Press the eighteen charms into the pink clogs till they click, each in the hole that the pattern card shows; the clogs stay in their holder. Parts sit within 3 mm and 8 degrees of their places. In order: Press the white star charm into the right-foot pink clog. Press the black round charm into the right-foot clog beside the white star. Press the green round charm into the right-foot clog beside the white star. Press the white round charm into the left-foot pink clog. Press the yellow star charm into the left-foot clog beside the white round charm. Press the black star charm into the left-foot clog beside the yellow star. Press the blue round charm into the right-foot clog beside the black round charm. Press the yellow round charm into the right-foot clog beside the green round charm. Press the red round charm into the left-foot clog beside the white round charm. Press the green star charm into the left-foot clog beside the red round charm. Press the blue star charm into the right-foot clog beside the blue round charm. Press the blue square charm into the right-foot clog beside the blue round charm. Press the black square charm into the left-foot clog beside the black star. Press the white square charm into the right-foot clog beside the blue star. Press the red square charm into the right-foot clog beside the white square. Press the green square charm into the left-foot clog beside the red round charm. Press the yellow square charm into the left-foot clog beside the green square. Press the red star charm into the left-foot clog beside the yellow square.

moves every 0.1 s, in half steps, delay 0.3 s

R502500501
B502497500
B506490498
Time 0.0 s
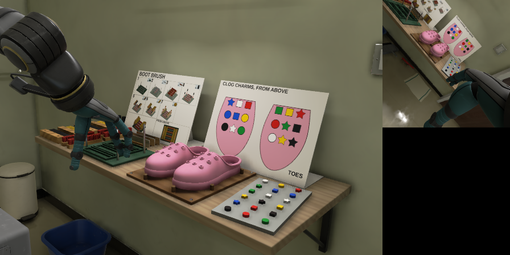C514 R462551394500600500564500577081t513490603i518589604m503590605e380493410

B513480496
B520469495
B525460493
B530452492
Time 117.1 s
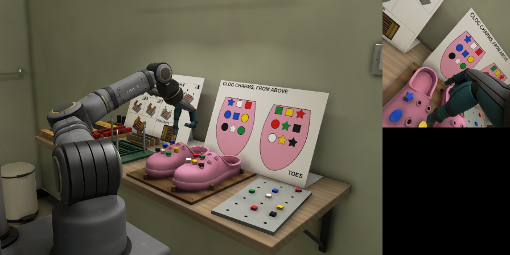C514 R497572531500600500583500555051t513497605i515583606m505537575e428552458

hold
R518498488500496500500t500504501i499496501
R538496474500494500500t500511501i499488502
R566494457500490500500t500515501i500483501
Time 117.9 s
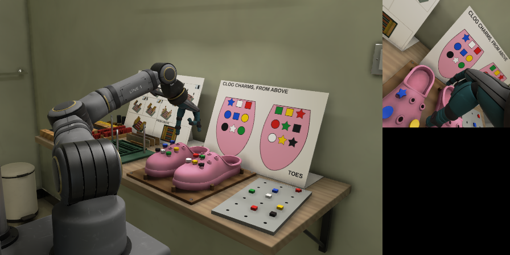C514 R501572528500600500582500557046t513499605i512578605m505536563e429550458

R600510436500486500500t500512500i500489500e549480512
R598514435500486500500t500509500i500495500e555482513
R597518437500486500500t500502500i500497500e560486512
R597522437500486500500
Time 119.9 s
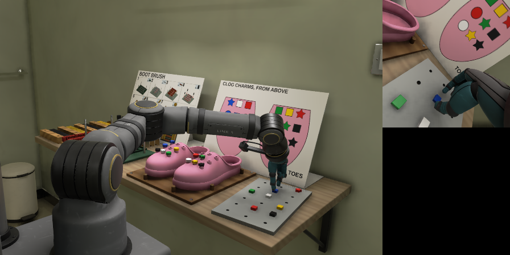C514 R564601487500600500559500581012t513522604i513557605m505536563e473550461

R500502500t500502500i500497500
Rt500504500i500495500
R500504500
Rt500504500i501494500
Ri501494500
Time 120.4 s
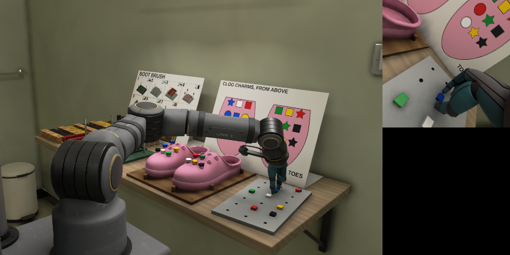C514 R564603487500600500559500581012t513523604i513557605m505536563e473550461

Rt500503501i501494500
Rt500498500i501493499
Ri501492499
Rt500501499i501494499
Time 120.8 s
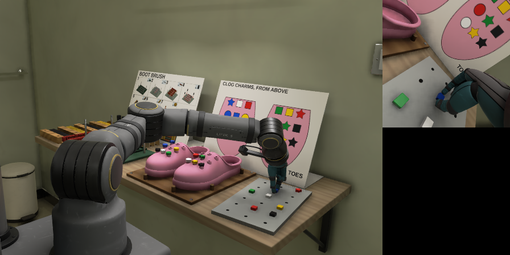C514 R564603487500600500559500581006t513526604i513553606m505536563e473550461

Rt501508498i501495498m500500499
Rt501513497i501492497m500500497
hold
Rm500500497
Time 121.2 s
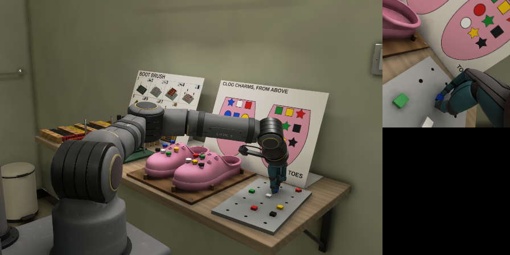C514 R564603487500600500559500581006t513524605i513549606m505536563e473550461

Rt501509498m500500497
R501502498i502491497
R501492498
R500478500m500500497e500496500
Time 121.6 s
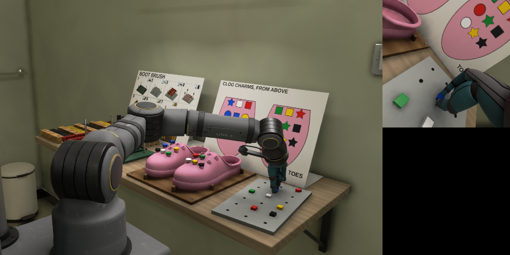C514 R564603487500600500559500581003t513528604i513549606m505537560e473550461

R492456503e491488501
R481438510e478480502
R455422521500502500500m500500498e453470505
R429414535500504500500e429464507
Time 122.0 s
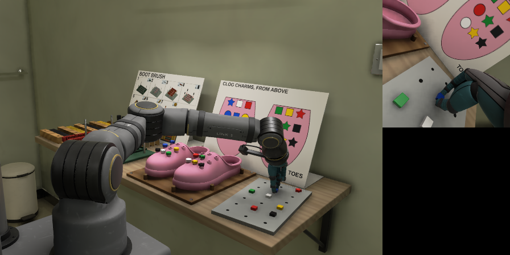C514 R564602487500600500559500581003t513527605i514549606m505537557e473550461

R405416547e405470506
R389424554502504501500m500501498e394476502
R383436558500506500500e392484497
R378446560499506502500e392490490
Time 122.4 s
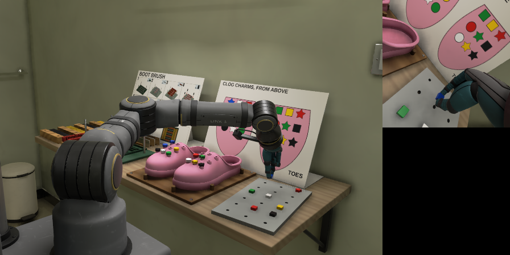C514 R558591490500600500560500580003t513527605i514549606m505537555e467546462

R375454563499506502500e396498485
R373462562499506502500e400504481
R372468564500506500500e406508476
R370472563500506500500e413516475
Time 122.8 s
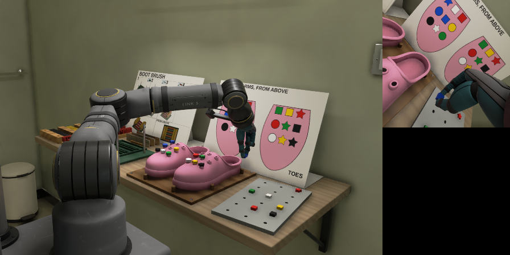C514 R540580499501600500562500578004t513527605i514549606m505538553e449543462

R370478563500506500500e419516471
R370482563499506502500e431524473
R370490565499506502500
R373498562499506502500
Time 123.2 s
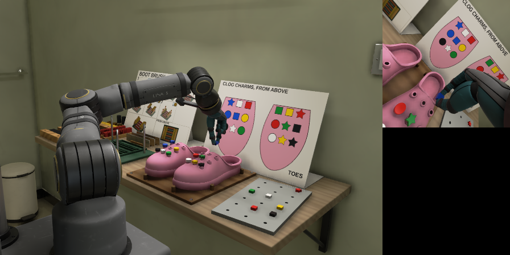C514 R518574510500600500565500576004t513527605i514549606m505538553e433544459

R391510554
R418520541502504501500
R452530524e478528489
R477532510
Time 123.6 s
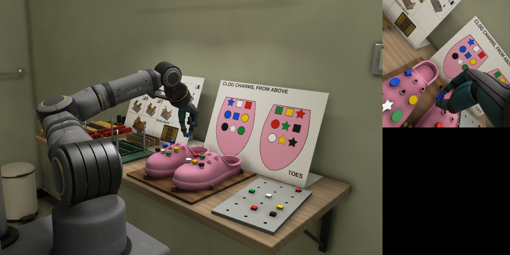C514 R497572521500600499568500574004t513527605i514549606m505538553e422548454

R495524502
R500514500
hold
hold
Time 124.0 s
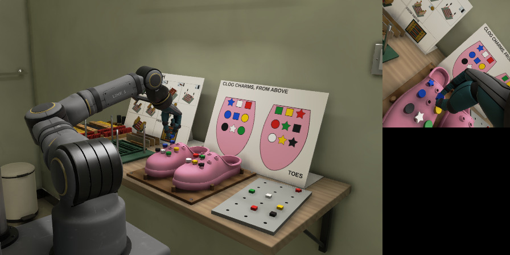C514 R486576527500600500569500572004t513527605i514549606m505538553e418552452

hold
R503512499
R504524500
R504530500t502509497
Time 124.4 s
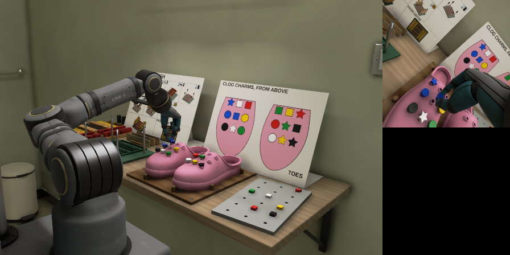C514 R485578527500600500569500572004t513527605i514549606m505538553e417552452

R504526500
R503518499
R503514499
hold
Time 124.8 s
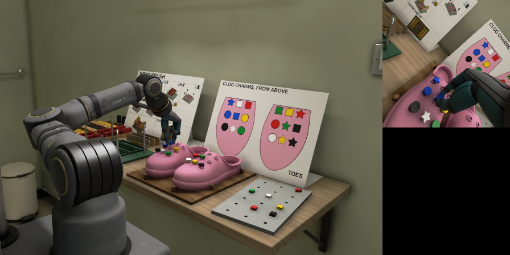C514 R486581527500600500569500572003t513527605i514549606m505538553e417554452

hold
hold
hold
R501504498t502516495i501486495m500500501
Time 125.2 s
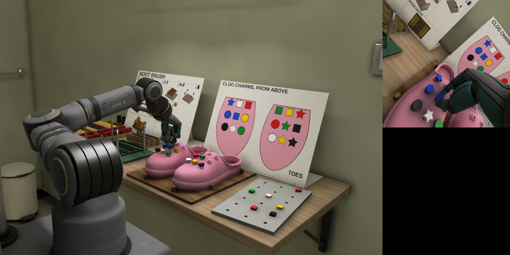C514 R486584527500600500569500572004t514527604i514549606m505538553e417555451

R501508498t503523491i503478490
R503512499t503525490i504477489
R503516499i505476489
R502522501m500500499
R502526501
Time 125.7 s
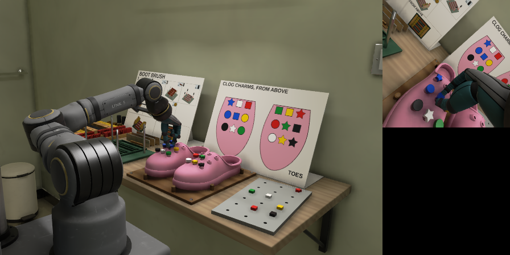C514 R486584527500600500569500572003t514528604i513549606m505538553e416555451

R502526501
hold
hold
hold
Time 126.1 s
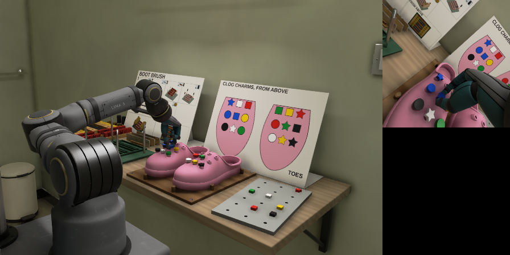C514 R486585527500600501569499572002t514528604i513548605m505538553e416555451

hold
hold
R502508501t500513496i502488495
R503498499t500501500i500499500e500506500
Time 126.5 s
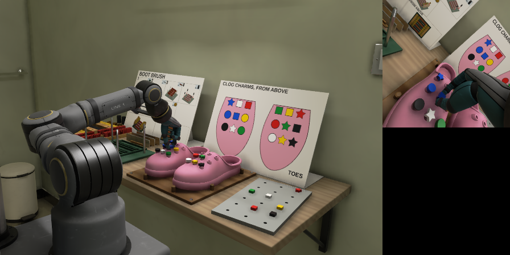C514 R486585527500600501569499572002t514528604i513548605m505538553e416555451

R503488499t500499500i500501500
R503480499t500498500i500501500
R510468491t500498500i500502500
R521456480500498500500t500498500i500502500
R546456453t500495500i500507500m500499504
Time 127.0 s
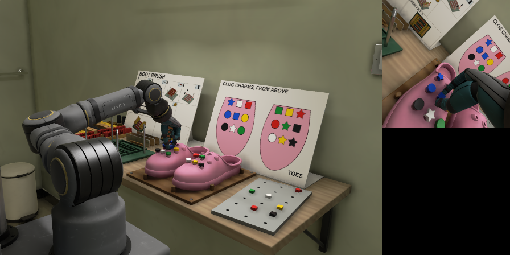C514 R486585527500600500569500572005t514526605i513550606m505538553e416556451

R569464426500496500500t499497500i499506500e511472504
R589478404500496500500m500499507e513474505
R596490396500494500500e520478510
R600500393e527472513
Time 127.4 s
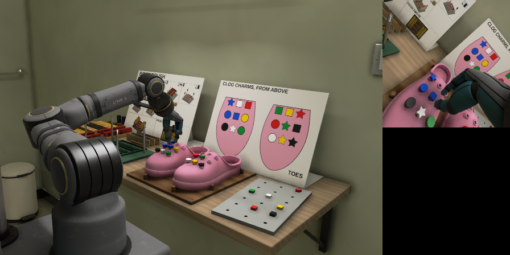C514 R488579524500600500568500573009t514524605i513553606m505537553e417552452

R601508393498496499500m500501503e538472519
R602514392498496499500m500500502e547472523
R600516393498494499500e556476526
R600520393500494500500m500500501e568478529
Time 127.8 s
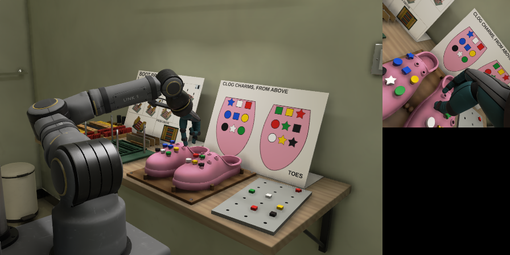C514 R503576508500600501566500575012t513522605i512557606m506536560e420548453

R600524393
R599528395500496500500
R599530395500496500500e598478523
R596534396500494500500e608486520
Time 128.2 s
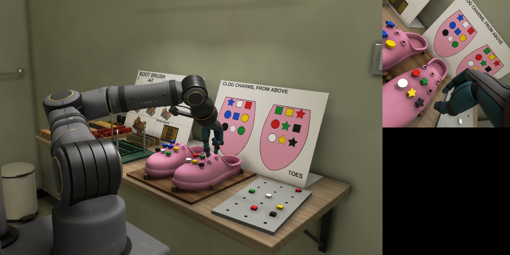C514 R519579490500600500564500577013t513522605i512557606m506536561e428543457

R596540396e616492515
R594548397498494499500e621498508
R590554402e620502499
R577560416500496500500e607512496
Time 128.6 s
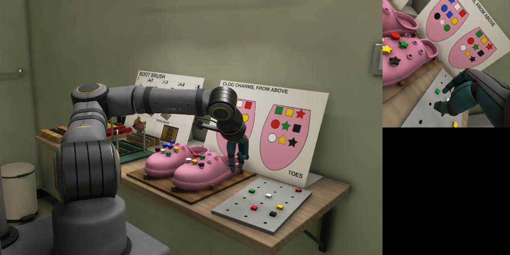C514 R535584473500600500562500578013t513522605i512557606m506537562e444540460

R559562435500498500500
R537558459
R519552478
R507540492
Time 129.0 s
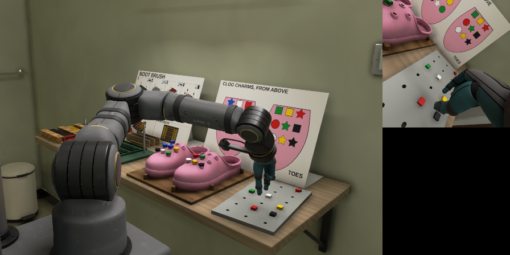C514 R549592456500600500560500580013t513522605i512557606m506537562e464540461

R503530499
R500518500
hold
hold
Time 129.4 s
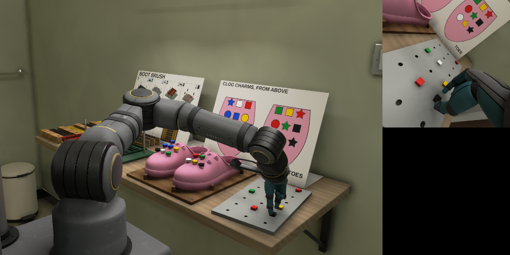C514 R554601451500600500559500581013t513522605i512557606m506537562e471543460

hold
Rt500506500i501493500
hold
Rt500506500i501492500
Rt500506499i501491499
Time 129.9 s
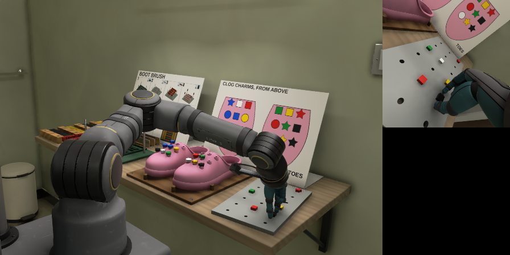C514 R554603451500600500559500581013t513522605i512557606m506537562e471543460

Rt500501499i501492499
Rt500501499
Rt500505499i501493498
Rt501511497i502490496m500500497
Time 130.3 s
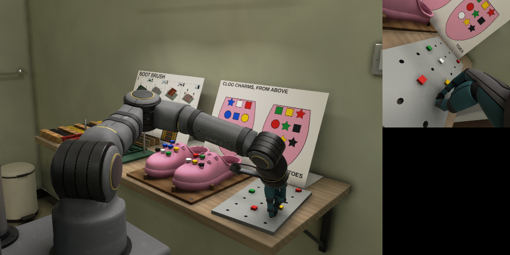C514 R554603451500600500559500581004t513527605i513552606m506537562e471543460

hold
Rt501511497
R500498500t500510497m500500497
R500486500
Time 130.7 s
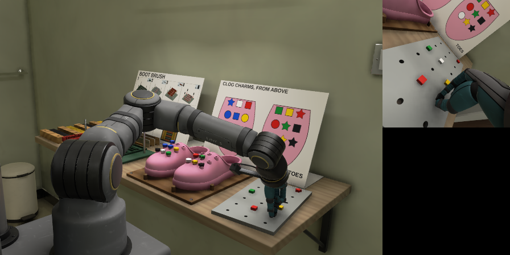C514 R554603451500600500559500581003t513527605i513549606m506537561e471543460

R495474507
R485460518t501509497m500500497e473490503
R468450539500502500500e448488506
R449442560500504500500e420486508
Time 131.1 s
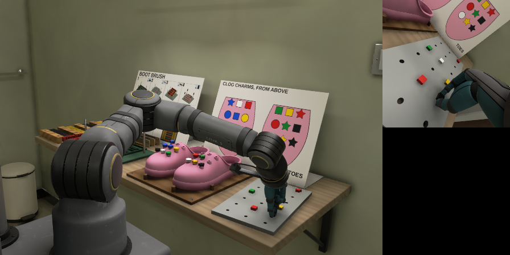C514 R554603451500600500559500581003t512528604i514550606m506537558e471543460

R435438578500506500500t502509498m500500498e402486505
R427440588500508500500e393488499
R424442591500508500500e393494493
R423444593500508500500m500501499e396498487
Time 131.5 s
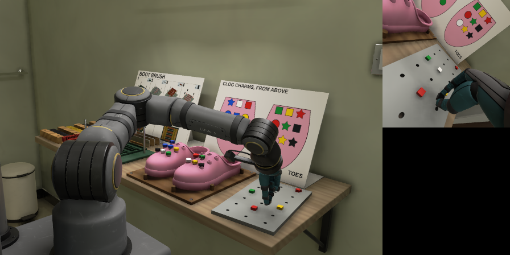C514 R550596456500600500560500580003t512528604i514550606m506537555e464541461

R423446593502508501500e406502483
R423448594502508501500e413508481
R420452596e422514480
R420456596499506502500
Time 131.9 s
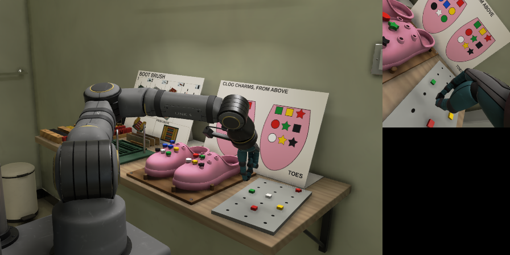C514 R538586471500600500564500577003t513528605i514550606m506537553e446540461

R425468589499506502500
R439480575500506500500
R456498554
R478514530
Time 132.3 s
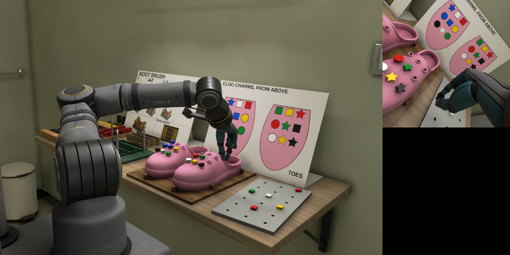C514 R525578487500600500567500575004t513528605i514550606m506538553e433541458

R491522512e492516499
hold
hold
hold
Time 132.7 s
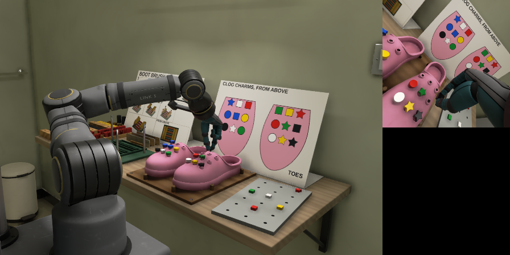C514 R516576498500600500569500573004t513528605i514550606m506538553e426543456

hold
R503514499
R503526497500502500500t502510497
R503532497
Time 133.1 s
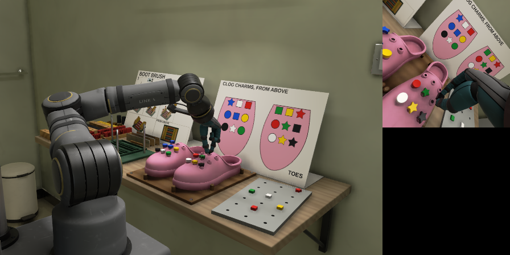C514 R516578498500600500568500573004t513528605i514550606m506538553e426545456

R501528498
R501520498
R501514498
R503508499
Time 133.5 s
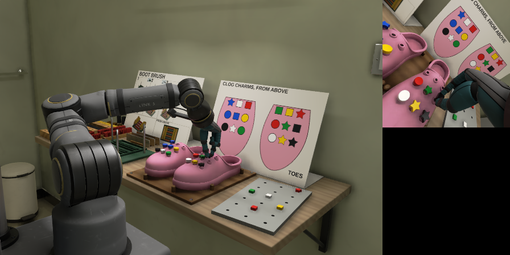C514 R516582498500600500569500572003t514528605i514550606m506538553e426546456

hold
hold
hold
R502504501t502516494i502485495m500500501
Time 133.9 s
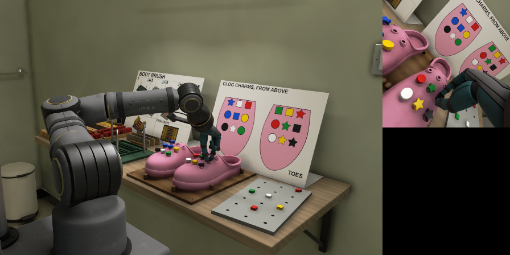C514 R516584498500600500569500572003t514528605i514550606m506538553e425547456

R502508501t503524490i504478490
R502512501t503526489i504476489
R503518499m500500499
R503522499
R503526499t503525489e501512503
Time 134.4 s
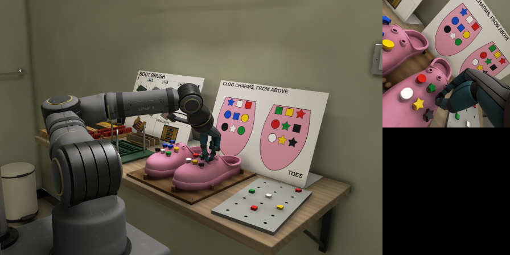C514 R516585498500600500569500572002t514528604i513549606m506538554e425547456

R502524501e501512503
R502520501e499512502
Rt501524489i505476488e497512501
hold
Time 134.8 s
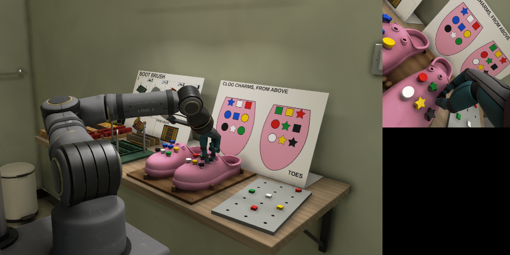C514 R516586498501600501569499572002t514529604i513549605m506538553e425547456

hold
hold
R503508499t500513496i502487495
R503498499t500501500i500500501
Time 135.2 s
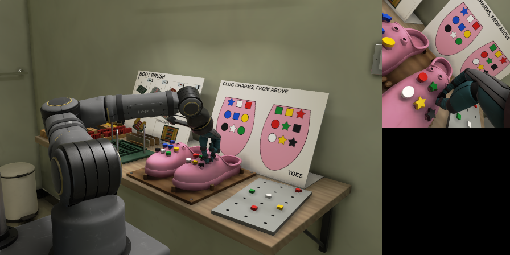C514 R516586498501600501569499572002t514529604i513548605m506538553e425548456

R503490499t500499500i500501500
R503482499t500499500i500501500
R508468497t500498500i500501499
R518456492500498500500t500498499i500502499
R549462478500496500500t500495500i500506500m500499504e544474515
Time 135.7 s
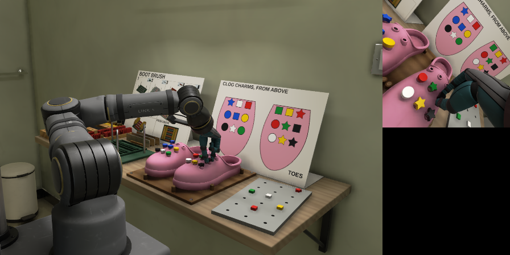C514 R516586498500600500569500572005t514527605i513550606m506538553e425548456

R581478463499492502500t499496500e570476525
R605504451499490502500m500499507
R613522445500490500500m499500504
R613540445502490501500m499501503e607492522
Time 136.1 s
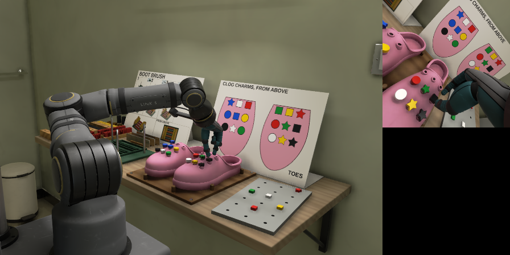C514 R518580497501600500568500573008t514525604i513553605m506538553e428545457

R612550445503490499500m500500502e607502518
R606560447500490500500m500500502e609512512
R601568451501492498500m500500502e605518506
R584570460500494500500m500500502e589524502
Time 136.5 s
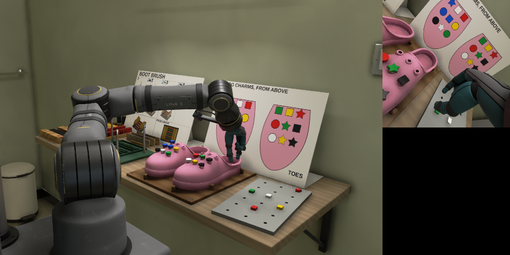C514 R535582488500600500564501577013t513522604i513557606m505537559e444541461

R566568468501496498500e571526500
R540558479e548524499
R521550489501498498500e523522500
R507538494
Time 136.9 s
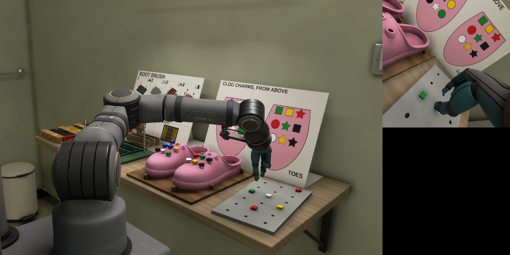C514 R552593480500600500560501580013t513522604i513557606m505537561e461544462

R503528499
hold
hold
hold
